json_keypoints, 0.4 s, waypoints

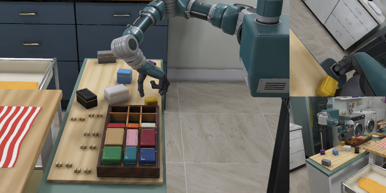R 404 -127 884, 0 1 -100, -95 -31 -1, 57, tips 15 11 124, 23 83 125, 7 82 125, -10 40 66, -22 40 59. Base. Camera 411 1326 1647, 1 -88 -47, -100 -2 1
{"arm": {"points": [403.9, -128.0, 1004.1, 440.8, -114.9, 884.4, 368.1, -138.7, 883.8], "thumb": [14.8, 10.9, 124.4], "index": [23.4, 82.5, 125.5], "middle": [6.7, 82.4, 125.5], "ring": [-9.8, 40.2, 65.7], "little": [-21.7, 39.5, 59.3]}, "base": [0.0, 0.0, 0.000]}

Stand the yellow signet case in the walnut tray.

{"arm": {"points": [403.4, -127.3, 999.4, 439.7, -114.8, 879.7, 368.4, -138.0, 879.1], "thumb": [14.8, 12.5, 124.4], "index": [23.4, 81.1, 125.5], "middle": [6.7, 80.9, 125.4], "ring": [-9.8, 40.1, 65.4], "little": [-21.3, 39.5, 58.7]}}
